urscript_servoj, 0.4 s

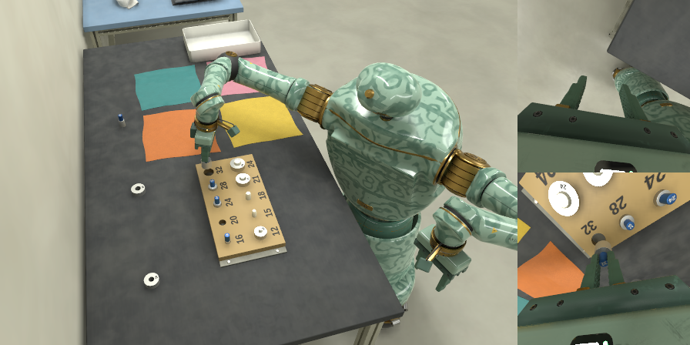R joints 149 79 -110 116 -128 128 -133, 475 -415 105, 7 -8 -99, 84 55 1, 14. L joints 140 65 -92 118 163 -135 86, 459 299 153, -1 1 -100, -34 -94 0, 57. Torso joints 122. Base. Camera 1147 353 1078, -53 -44 -72, -64 77 0
servoj([2.6050, 1.3779, -1.9246, 2.0192, -2.2358, 2.2414, -2.3284]) # right
rq_move(223) # right
servoj([2.4507, 1.1292, -1.6120, 2.0596, 2.8528, -2.3480, 1.5066]) # left
rq_move(122) # left
set_torso([0.122])
set_base([0.000, 0.000, 0.0000])

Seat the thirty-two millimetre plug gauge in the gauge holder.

servoj([2.5509, 1.4305, -1.9339, 2.0746, -2.2475, 2.1771, -2.2820]) # right
rq_move(255) # right
servoj([2.4511, 1.1292, -1.6123, 2.0605, 2.8524, -2.3485, 1.5074]) # left
set_base([0.000, 0.000, 0.0003])
